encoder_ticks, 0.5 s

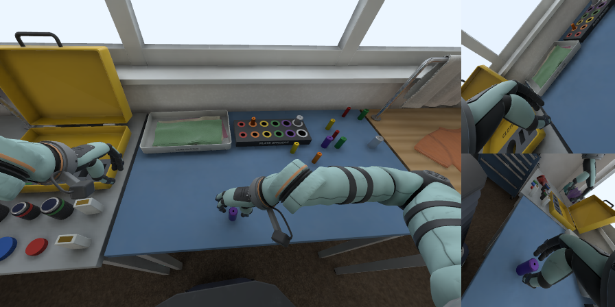R joints 58 55 -53 142 76 -83 51, 356 -56 52, 0 0 -100, 43 90 0, 38, tips 12 14 105, 18 64 106, 3 65 105. L joints 51 71 -22 142 95 -111 97, 441 207 148, 0 0 -100, -98 17 0, 20, tips 13 -23 105, 18 -55 105, 3 -56 105. Torso joints 150. Base. Head -8 38. Camera 208 -12 491, 60 -11 -79, -14 -99 4
2703,2669,1446,3663,2916,1109,2634,38,12,14,105,18,64,106,3,65,105,2632,2859,1796,3667,3129,786,3147,20,13,-23,105,18,-55,105,3,-56,105,150,0,0,2048,1956,2480

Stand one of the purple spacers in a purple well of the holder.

2683,2661,1446,3656,2899,1109,2621,28,12,20,105,18,58,106,4,60,105,2633,2860,1797,3668,3130,785,3148,20,13,-22,104,18,-55,105,4,-56,105,149,0,0,2048,1955,2481
